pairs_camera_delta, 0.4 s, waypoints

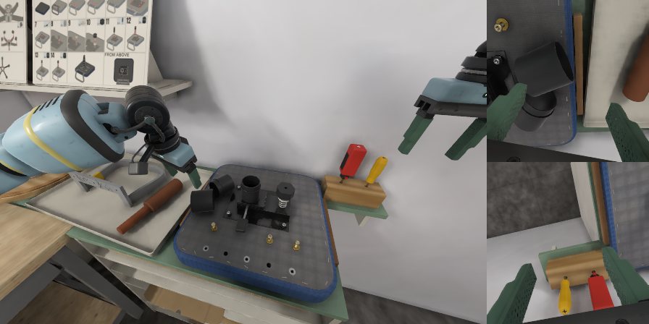R 363 -24 315, -1 81 59, -97 -15 19, 70. L -165 43 456, 7 68 73, -86 -33 39, 84. Base. Head 0 35. Camera 485, 0 -82 -57

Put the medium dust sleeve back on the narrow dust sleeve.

R: position x=+0 y=+0 z=+0 | L: position x=+82 y=-4 z=+65 rotation rx=+6.6 ry=+11.8 rz=+7.4 | base forward=+0 left=+0 turn_left=+0.0
